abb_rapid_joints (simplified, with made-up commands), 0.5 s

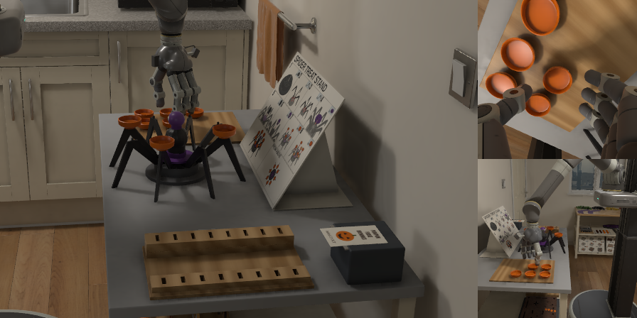R joints -55 66 -28 89 32 43 53, 544 333 79, 0 -1 -100, 52 -85 1, 77, tips 0 -52 176, 30 49 178, 0 49 178, -30 49 178. Torso joints 919. Base. Camera 263 -1825 781, 20 91 -37, 98 -21 3
MoveAbsJ [-54.7,65.7,-27.7,88.6,31.9,43.4,53.0], v10, fine, tool0;
g_MoveTo 77.5;
Set_thumb [0.0,-51.8,175.9];
Set_index [30.3,49.4,178.1];
Set_middle [0.0,49.0,177.8];
Set_ring [-30.3,49.3,178.0];
Set_torso [918.8];
Set_base [0.0,0.0,0.0];

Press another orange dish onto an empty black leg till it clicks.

MoveAbsJ [-53.6,67.4,-26.6,87.3,33.2,42.0,52.7], v40, fine, tool0;
g_MoveTo 77.2;
Set_thumb [0.0,-51.5,175.9];
Set_index [30.3,49.3,178.2];
Set_middle [0.0,48.9,177.9];
Set_ring [-30.3,50.0,177.6];
Set_base [0.2,0.0,0.0];
